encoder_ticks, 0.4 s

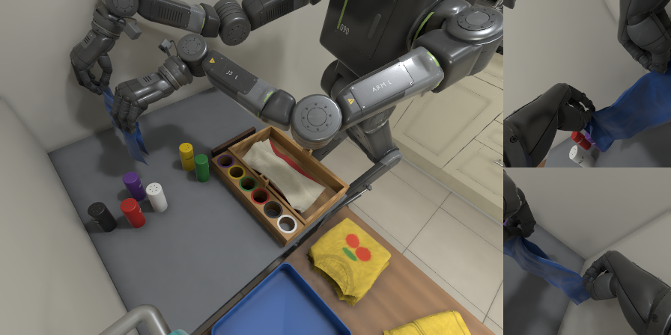R joints 66 5 -15 50 19 -75 -7, 707 -177 177, 2 -5 -100, 97 25 0, 0, tips 14 48 121, 17 58 125, 4 55 125, -13 51 122, -28 53 109. L joints 65 0 -67 67 -6 -78 74, 668 -22 178, 46 11 -88, -86 -19 -48, 0, tips 17 -51 120, 26 -57 126, 3 -54 124, -13 -50 122, -27 -53 110. Torso joints 319. Base. Camera 625 497 608, -32 -54 -78, -91 41 8
2795,2107,1872,2620,2259,1192,1974,0,14,48,121,17,58,125,4,55,125,-13,51,122,-28,53,109,2792,2043,1290,2812,1983,1160,2886,0,17,-51,120,26,-57,126,3,-54,124,-13,-50,122,-27,-53,110,319,0,0,2048

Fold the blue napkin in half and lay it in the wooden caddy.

2791,2099,1880,2586,2252,1216,1963,0,19,69,110,19,39,117,4,47,121,-13,51,122,-28,53,109,2740,2017,1358,2788,1920,1186,2844,0,19,-71,109,20,-39,118,4,-47,121,-13,-50,122,-27,-52,110,365,0,0,2048
